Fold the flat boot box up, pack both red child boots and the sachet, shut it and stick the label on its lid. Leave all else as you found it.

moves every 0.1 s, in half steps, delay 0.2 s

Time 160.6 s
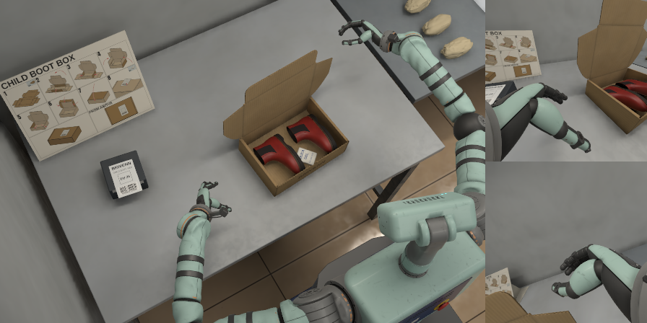C565 R591842512406531484483500599025t513520605i518558605m503558605e678847438 L499887401562572531549496413078t513506605i518417606m503414606e485851292

R502570498 L495464562518476486500t500492499m500512500
R502564498500502500500 L495462566520474486500t500490500i500505499m500512500
R500552496 L495460568520472486500t500487500i500510500m500512500
R502536496 L497460568520472484500t500489500i500511500m500511500
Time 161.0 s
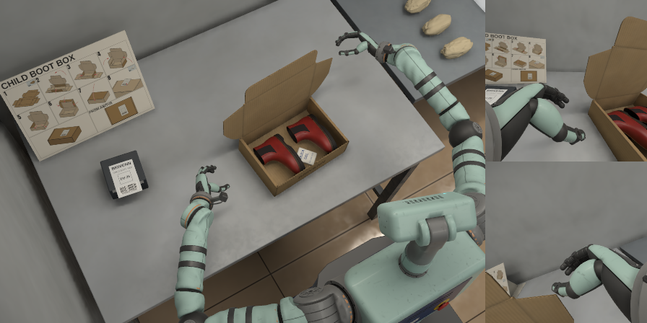C565 R591856512406531484483500599025t513520605i518558605m503558605e677855436 L498880414562562549562500422054t513493604i518425606m503429606e485855299

R502520498 L497462566518472484500t500497500i500511500m500505500
R500508498 L497462566518472486500t500497500i500505500m500504500
R500500496 L495462566520472486500t500501500i500503500m500501500
L496466558517476488500t501492499i500505499m500504499
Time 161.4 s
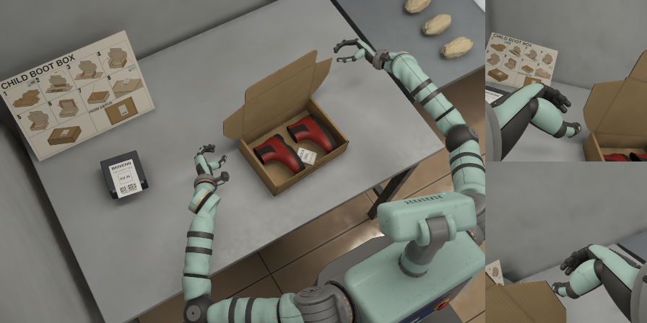C565 R591864512406531485484500599025t513520605i518558605m503558605e676860434 L496871430556547568577501436032t513483605i517438606m503440605e488864310

L499472548513480489500t500498500i500503500m500501500
L498480534509484493500t500493499i500505499m500503499
L498486520506490497500t500501500i500499500m500499500
L499490508504496498500i500499500
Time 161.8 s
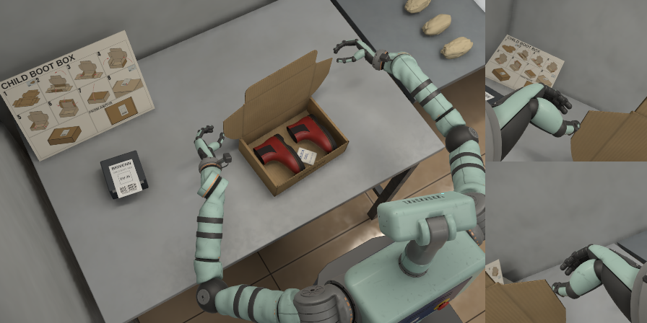C565 R592864512406531485484500599025t513520605i518558605m503558605e676860434 L495865443548534581586500449025t513479604i517442605m503442605e496873324

L500494500502498498500
hold
hold
hold
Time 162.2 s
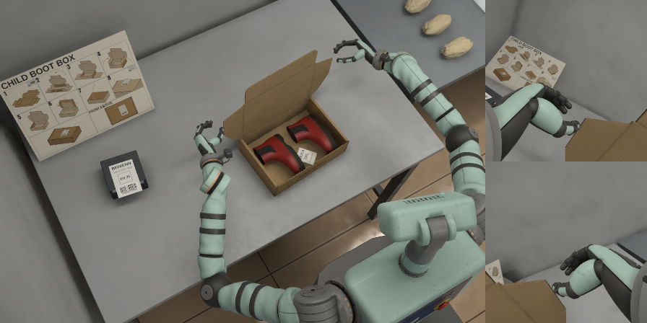C565 R592864512406531485484500599025t513520605i518558605m503558605e676860434 L495863445546531583588500452025t513479604i517442605m503442605e498875327

hold
L500498496
hold
L498496496
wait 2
R482496480500494500500 L523498509500506500500
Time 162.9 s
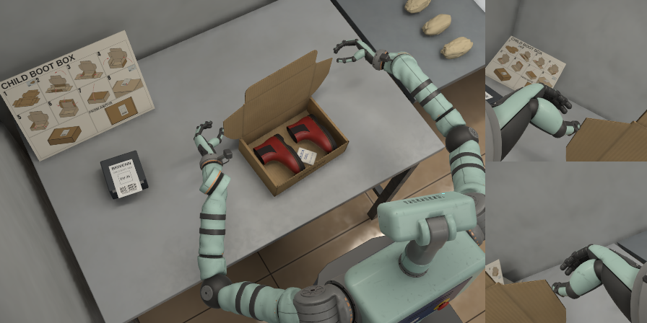C565 R592864512406531485484500599025t513520605i518558605m503558605e676860434 L495864445545531584588500452026t513480604i517441605m503442605e498875327

R464496464500490500500 L544498519500512500500
R462496466500492500500 L544496523500510500500
R467494472 L536496522
R480496482 L523496511502502500500
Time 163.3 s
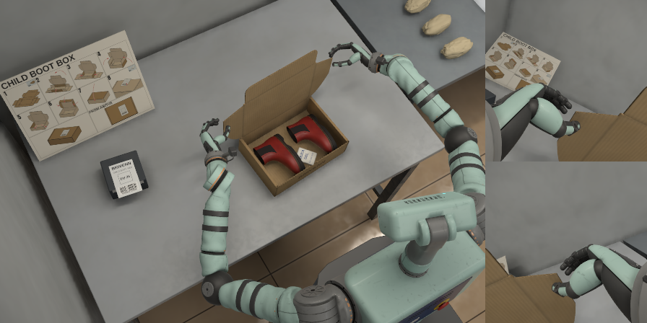C565 R588864508407531481480500598025t513520605i518558605m503558605e676861434 L499864447549531581586500448026t513480604i517441605m503442605e499875329

R495496491 L508496501
hold
Rt500503500i500498500m500497500 Lt500498500i500502500m500502500
Rt500505500i500496500m500495500 Lt500496500i500505500m500504500
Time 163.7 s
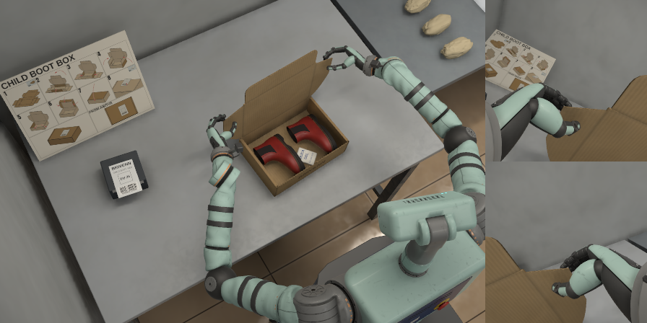C565 R583864505407531480479500598025t513520605i518558605m503558605e675861434 L504864451551531580584500447026t513480604i517441605m503442605e501876333

Rt500505500i500496500m500495500 Lt500496500m500504500
Rt500505500i500496500m500495500 Lt500496500i500505500m500504500
Rt500505500i500496500m500495500 Lt500497500i500505500m500505500
Rt500505500i500496500m500495500 Lt500497500i500505500
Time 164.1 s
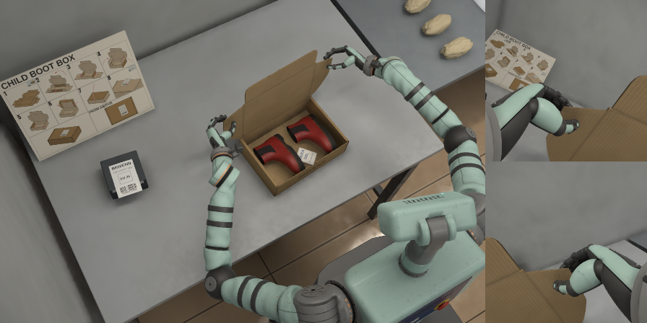C565 R583864505407531480479500598017t513525605i518555605m503554605e675861434 L504864451551531580584500446018t513476604i517446605m503445605e501876333

Rt500505500i500496500m500495500 Lt500497500i500505500m500505500
Rt500505500i500495500m500495500 Lt500496500i500505500m500505500
Rt500505500i500495500m500495500 Li500505500m500505500
Ri500495500m500494500 Lt499496500i500506500m500505500
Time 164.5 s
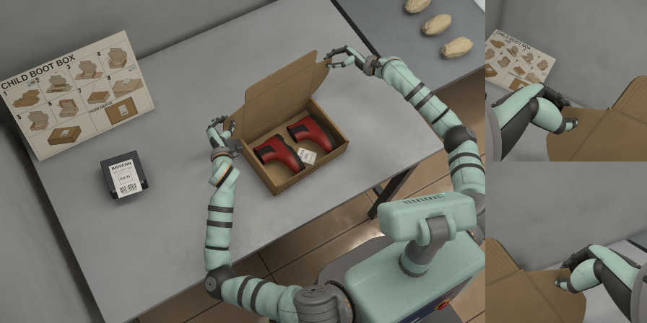C565 R583863505407531480479500598006t513530605i518550605m503548605e675861434 L504864450551531580584500446010t513473604i517451605m504450605e501876333

Rt500500499i500495500m500500499 Lt499496500m500501500
Rt500502499i500496500m500498499 Lt500496500m500499500
Rt501513495i499495497m500495497 Lt501495498i500506498m500502499
Rt502523491i499489494m501491496 Lt502485494i499512495m500506498
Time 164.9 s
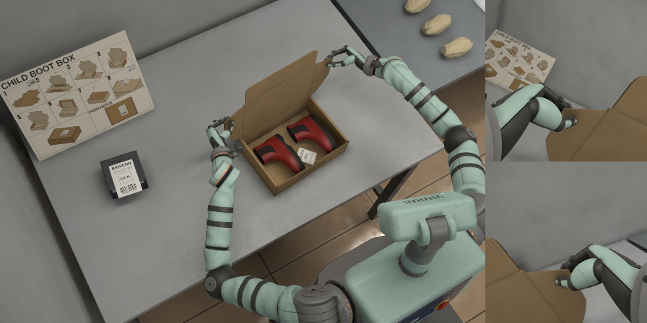C565 R583863505407531480479500598002t513531605i518545606m503546606e675861434 L504864450551530580584500446003t513470605i518455606m503454605e501876333

Rt503529486i498485492m501489495 Lt503476489i498518492m500509496
Lt503474487i498517491m501508496
R502496496500502500500t503526487m500489494 L502496496500498500500m501508496
R505496490500516498500 L507496493500488500500i498517492
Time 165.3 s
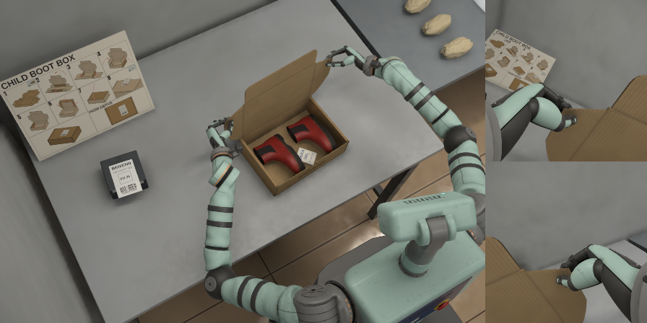C565 R583864505407531479478500598000t513535604i519544605m504545606e675861434 L504864451551530580584500446000t513468604i518458605m503457605e501876333

R508498483498530498500 L511498487500476500500
R509498471500534500500 L516498484500466502500t503476488i498518491
R507498469500534502500 L518498482500462502500
R505498472500536502500 L520498484500462500500
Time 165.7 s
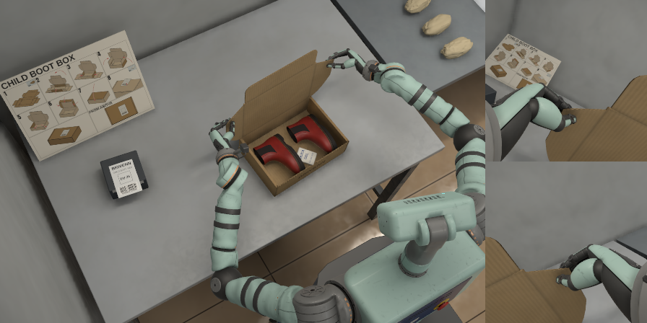C565 R584864503405532493493501600000t513535604i520544605m504546606e681857434 L506864449541531586590500457000t513468604i518458605m504457605e505880333

R503498474500538500500 L520498486500462500500e567536528
R501498474500538500500t504524488i496485492m501487493 L522498486502462500500e567528529
R501498474500538500500 L524498486502462500500e573522530
R499498472500538500500 L523498488500462500500e575516532
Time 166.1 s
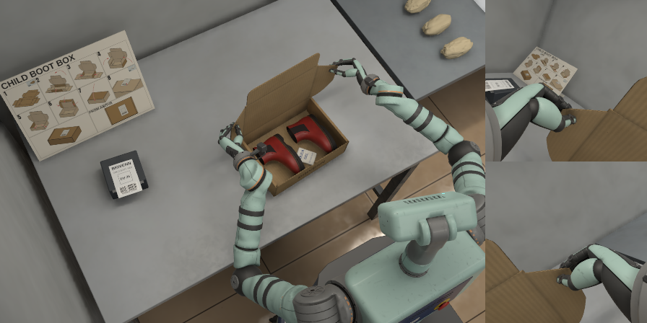C565 R586864498407531519520500598000t512535604i520544605m504547606e681871427 L509864446516531594599500483000t512468604i518459605m504456605e519890338

R499498470502536502500 L525498489500464500500e569510532
R498500466502522500500 L532500487500478500500
R494500461500508500500t505524488m496487493 L538500488t505475488i498516492m500509495
R490500459498498500500 L539502490500502500500
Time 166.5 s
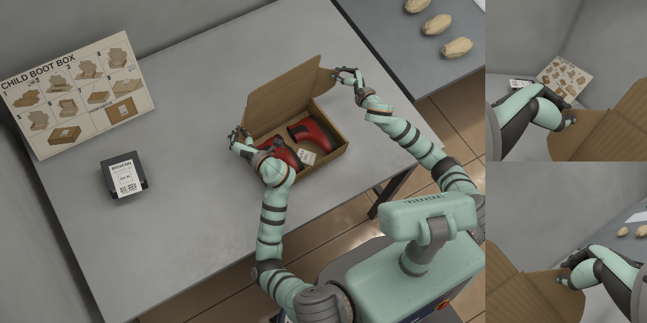C565 R587864494414530541543500590000t513535604i520544605m508546606e671884420 L512864444493531595600500507000t512468604i518459605m504456605e534894344

R488500462498494500500 L537502494500506500500
R490500477500494500500 L523500496
L510500499500504500500
R496498496 Lm501506497
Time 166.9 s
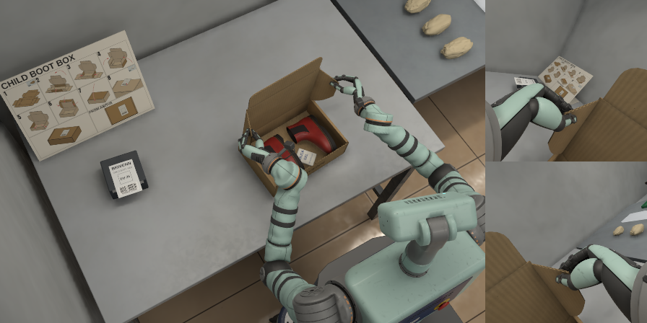C565 R586864486414530542544500590000t514535604i520544605m507545605e670888416 L520865442492531595600500509000t514468604i518458605m503458604e540896344

R496498496t504526487 L504498500500502500500
hold
R494500485500496498500t504522490i497488494m497490495 L514502498500506500500t502479491i498515493m501505498
R488504462500492498500t504519492i497490496m497491496 L535506492500514500500t501482492i498513494m501504498
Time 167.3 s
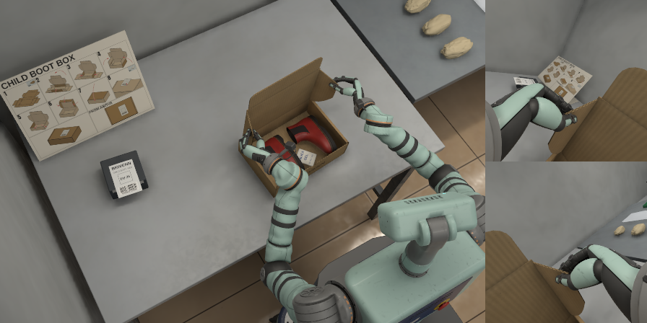C565 R585865486414530541544500590000t514534604i520544605m507544605e670888416 L521865442492531595600500508000t514468604i518458605m503458604e540897343

R486510448498488500500t503517493i498492496m498493496 L550512485500516500500t500484494i498512495m501503498e500512480
R486518444498486500500t503516494i498492497m499493497 L554520484500516500500t500486495i497512495e501514476
R492526445498484500500t502514495i499490496m500492496 L550526481500516500500t499487495e501516470
R501536450496486500500t499512496i499488496 L539536474498514498500t500488496i502515495e500518460
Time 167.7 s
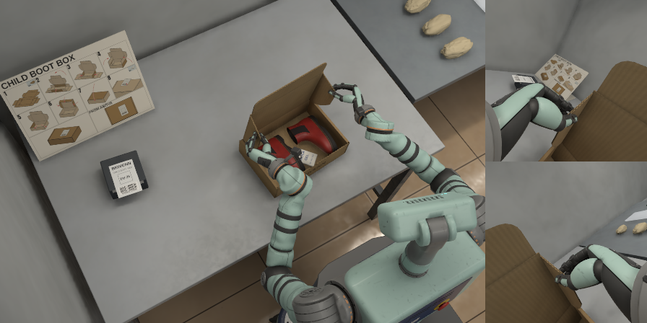C565 R585866478412530538540499592002t516534605i518548606m504549607e671890413 L527866439498530595600501502003t514468604i517453607m503454606e541898340

R509542459496488500500t498513495 L531542471498512498500t500487496
R512548463498488498500t496515495i499487496m501490496 L525546471498512498500i501516495
R516552468498486498500e551502473 L521548472498514496500i499515495m501507497
R519552474496484500500e557494478 L515548473498516498500m501505498
